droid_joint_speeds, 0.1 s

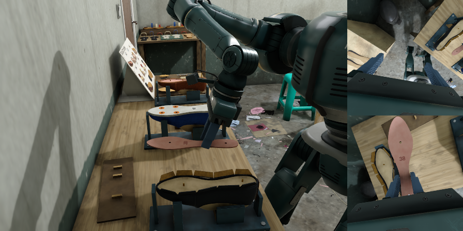R joints 117 24 -112 122 -91 79 -55, 393 -89 193, 31 -16 -94, -48 -88 0, 29. L joints -11 129 44 113 -44 97 -135, 324 262 404, 0 0 -100, 0 -100 0, 110. Torso joints 370. Base. Camera 712 411 541, -38 -82 -43, -90 44 -5

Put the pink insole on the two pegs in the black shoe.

[0.01, -0.09, 0.10, 0.19, -0.04, -0.05, -0.10, 0.83, 0.00, 0.00, 0.00, 0.00, 0.00, 0.00, 0.00, 0.00, 0.000, 0.000, 0.000, 0.00]
